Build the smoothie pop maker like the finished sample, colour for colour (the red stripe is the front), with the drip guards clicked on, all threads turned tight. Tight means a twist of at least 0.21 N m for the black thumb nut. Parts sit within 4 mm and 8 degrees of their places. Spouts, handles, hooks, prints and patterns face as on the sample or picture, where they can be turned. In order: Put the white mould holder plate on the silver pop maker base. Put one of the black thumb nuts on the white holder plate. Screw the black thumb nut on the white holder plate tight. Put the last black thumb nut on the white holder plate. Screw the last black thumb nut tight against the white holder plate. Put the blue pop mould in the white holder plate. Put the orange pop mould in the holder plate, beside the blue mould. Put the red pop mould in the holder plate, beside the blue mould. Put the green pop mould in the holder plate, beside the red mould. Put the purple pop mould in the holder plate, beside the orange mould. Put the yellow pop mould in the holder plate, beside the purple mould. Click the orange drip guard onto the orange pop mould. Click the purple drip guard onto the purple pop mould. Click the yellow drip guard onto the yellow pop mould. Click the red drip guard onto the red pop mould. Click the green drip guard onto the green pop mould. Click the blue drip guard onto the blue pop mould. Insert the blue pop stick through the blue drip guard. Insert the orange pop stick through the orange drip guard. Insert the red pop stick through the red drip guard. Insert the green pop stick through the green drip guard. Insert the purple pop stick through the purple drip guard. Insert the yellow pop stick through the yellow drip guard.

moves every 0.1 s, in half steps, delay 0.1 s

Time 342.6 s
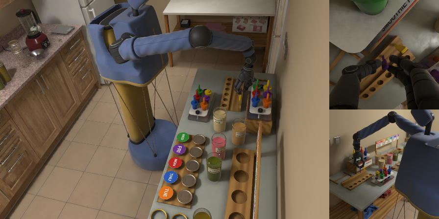C543 R600820627487599500410488458010t500487676i515522678m485516678e525681580

Rt500503499m500491498
Rt500505499m500488497
Rt500506498m500488496
Rt500508497m500486495
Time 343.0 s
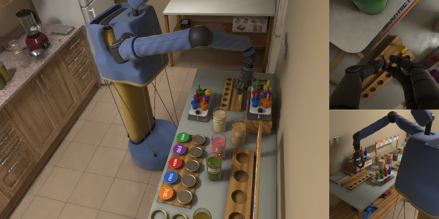C543 R600820627487599500410488458007t500488677i515522678m485512678e525681580

Rt500510495m500485493
Rt500511495m500484493
hold
hold
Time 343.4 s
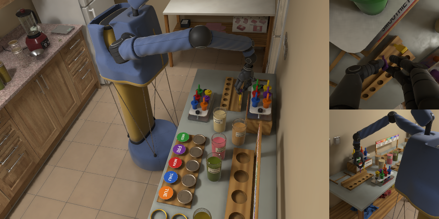C543 R600820627487599500410488458006t500489676i515522678m485511678e525681580

R499488503
R499476503
R499460503e493478505
R499448503e489468505
